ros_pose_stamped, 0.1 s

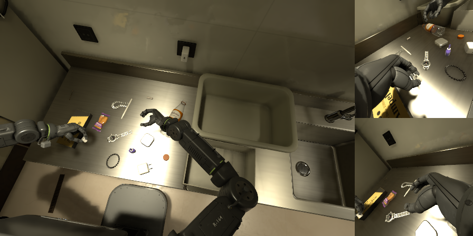R 509 -46 950, -24 84 -49, 97 17 -18, 35, tips 13 15 104, 20 62 105, 5 63 105, -8 34 55, -18 33 50. L 388 213 896, -26 -36 -90, -89 45 8, 8, tips 13 -30 104, 20 -51 106, 5 -50 105, -8 -35 49, -18 -34 44. Base. Camera 248 -212 1666, 38 2 -92, 16 -99 5
right_pose: {position: {x: 0.5085, y: -0.0463, z: 0.9496}, orientation: {x: -0.588, y: -0.631, z: -0.259, w: 0.435}}
right_gripper: {position: 0.0351}
right_thumb: {thumb_x: 0.0126, thumb_y: 0.0151, thumb_z: 0.1045}
right_index: {index_x: 0.0203, index_y: 0.0624, index_z: 0.1054}
right_middle: {middle_x: 0.0052, middle_y: 0.0633, middle_z: 0.1053}
right_ring: {ring_x: -0.0084, ring_y: 0.0337, ring_z: 0.0553}
right_little: {little_x: -0.0183, little_y: 0.0328, little_z: 0.0496}
left_pose: {position: {x: 0.3882, y: 0.2126, z: 0.8962}, orientation: {x: 0.519, y: -0.824, z: 0.085, w: 0.212}}
left_gripper: {position: 0.0076}
left_thumb: {thumb_x: 0.0128, thumb_y: -0.0300, thumb_z: 0.1043}
left_index: {index_x: 0.0199, index_y: -0.0508, index_z: 0.1057}
left_middle: {middle_x: 0.0053, middle_y: -0.0496, middle_z: 0.1051}
left_ring: {ring_x: -0.0082, ring_y: -0.0348, ring_z: 0.0486}
left_little: {little_x: -0.0179, little_y: -0.0339, little_z: 0.0443}
base: {forward: 0.0000, left: 0.0000, turn_left: 0.000}

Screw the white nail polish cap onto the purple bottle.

right_pose: {position: {x: 0.5283, y: -0.0122, z: 0.9484}, orientation: {x: -0.584, y: -0.521, z: -0.283, w: 0.554}}
right_gripper: {position: 0.0314}
right_thumb: {thumb_x: 0.0120, thumb_y: 0.0162, thumb_z: 0.1045}
right_index: {index_x: 0.0203, index_y: 0.0602, index_z: 0.1054}
right_middle: {middle_x: 0.0052, middle_y: 0.0604, middle_z: 0.1054}
right_ring: {ring_x: -0.0085, ring_y: 0.0336, ring_z: 0.0551}
right_little: {little_x: -0.0181, little_y: 0.0328, little_z: 0.0498}
left_pose: {position: {x: 0.4132, y: 0.1804, z: 0.9144}, orientation: {x: 0.590, y: -0.713, z: 0.143, w: 0.351}}
left_gripper: {position: 0.0000}
left_thumb: {thumb_x: 0.0136, thumb_y: -0.0385, thumb_z: 0.1016}
left_index: {index_x: 0.0192, index_y: -0.0462, index_z: 0.1039}
left_middle: {middle_x: 0.0052, middle_y: -0.0463, middle_z: 0.1039}
left_ring: {ring_x: -0.0083, ring_y: -0.0349, ring_z: 0.0484}
left_little: {little_x: -0.0169, little_y: -0.0342, little_z: 0.0449}
base: {forward: 0.0000, left: 0.0001, turn_left: 0.000}
